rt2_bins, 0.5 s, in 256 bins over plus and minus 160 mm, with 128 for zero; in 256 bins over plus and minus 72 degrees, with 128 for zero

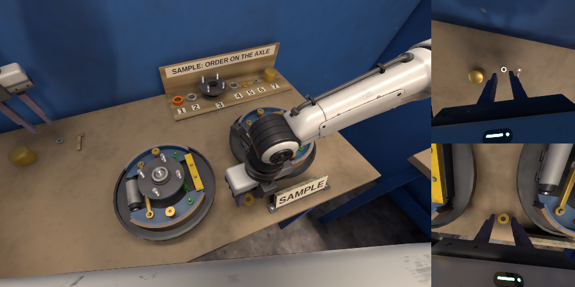R 309 -105 19, 0 0 -100, 29 -96 0, 47. L 549 486 88, 0 0 -100, 59 -81 0, 34. Base. Head -4 54. Camera 143 -5 506, 58 -4 -81, -7 -100 0

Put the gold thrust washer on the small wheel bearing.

0 128 128 124 128 128 128 241 128 128 128 128 128 128 188 128 128 128 128 128
